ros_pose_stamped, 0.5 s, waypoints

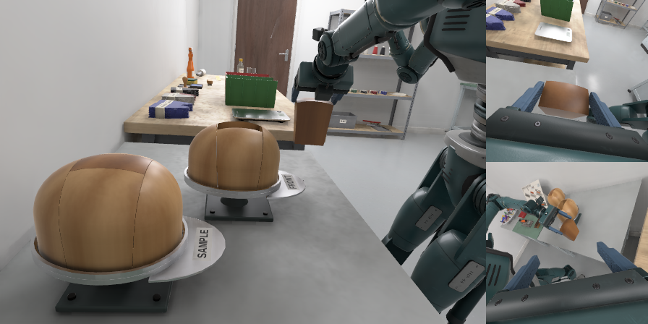R 299 -202 373, 30 77 -56, 77 -54 -34, 110. L 386 39 212, 17 -80 -57, -98 -21 0, 86. Base. Camera 366 857 326, 21 -92 -34, -97 -25 7
right_pose: {position: {x: 0.2988, y: -0.2015, z: 0.3731}, orientation: {x: -0.817, y: -0.336, z: -0.324, w: 0.340}}
right_gripper: {position: 0.1100}
left_pose: {position: {x: 0.3864, y: 0.0385, z: 0.2123}, orientation: {x: 0.689, y: -0.556, z: 0.360, w: 0.292}}
left_gripper: {position: 0.0857}
base: {forward: 0.0000, left: 0.0000, turn_left: 0.000}

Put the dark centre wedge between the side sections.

right_pose: {position: {x: 0.2987, y: -0.2015, z: 0.3732}, orientation: {x: -0.817, y: -0.336, z: -0.324, w: 0.339}}
left_pose: {position: {x: 0.4906, y: 0.1644, z: 0.3007}, orientation: {x: 0.704, y: -0.537, z: 0.372, w: 0.279}}
left_gripper: {position: 0.0762}
base: {forward: -0.0001, left: -0.0002, turn_left: 0.000}
